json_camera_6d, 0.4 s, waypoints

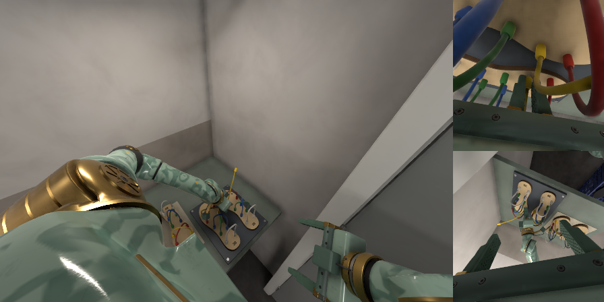R 175 226 358, -31 23 92, -37 86 -34, 100. L 0 259 735, 32 51 79, -69 -44 57, 11. Base. Head 46 39. Camera 707, 0 -78 -63
{"right": {"position": [0.175, 0.226, 0.358], "rotation": [0.875, 0.448, 0.182, -0.371, 0.864, -0.339], "gripper": 0.100}, "left": {"position": [0.000, 0.259, 0.735], "rotation": [-0.643, 0.735, -0.214, -0.694, -0.442, 0.569], "gripper": 0.011}, "base": [0.000, 0.000, 0.000], "head": [0.799, 0.682]}

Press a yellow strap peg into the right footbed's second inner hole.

{"right": {"position": [0.175, 0.226, 0.359], "rotation": [0.875, 0.448, 0.182, -0.372, 0.864, -0.340], "gripper": 0.100}, "left": {"position": [0.000, 0.266, 0.740], "rotation": [-0.645, 0.733, -0.217, -0.694, -0.442, 0.568], "gripper": 0.000}, "base": [0.000, 0.000, 0.000], "head": [0.798, 0.682]}
